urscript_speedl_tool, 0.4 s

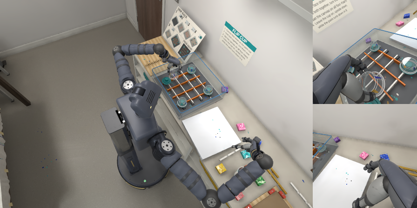R 485 1073 349, -53 75 41, 81 29 51, 86, tips 15 -4 125, 23 97 126, 6 97 125, -10 40 66, -21 39 59. L 132 1082 892, 6 97 -24, -99 2 -15, 50, tips 15 -6 125, 24 -71 126, 7 -70 125, -10 -41 58, -22 -41 52. Base. Camera 1274, 0 87 50, 100 0 0

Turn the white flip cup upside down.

speedl(in_tool([-0.168, -0.049, -0.057, -0.19, -0.66, -0.60]), a=5) # right
rq_move(27) # right
set_thumb([0.000, 0.000, 0.000]) # right
set_index([0.000, 0.000, 0.000]) # right
set_middle([0.000, 0.000, 0.000]) # right
set_ring([0.000, 0.000, 0.000]) # right
set_little([0.000, 0.000, 0.000]) # right
speedl(in_tool([-0.119, 0.095, 0.080, -0.05, -0.54, 0.22]), a=5) # left
rq_move(162) # left
set_thumb([0.000, 0.000, 0.000]) # left
set_index([0.000, 0.000, 0.000]) # left
set_middle([0.000, 0.000, 0.000]) # left
set_ring([0.000, 0.000, 0.000]) # left
set_little([0.000, 0.000, 0.000]) # left
set_base([0.000, 0.000, 0.000])
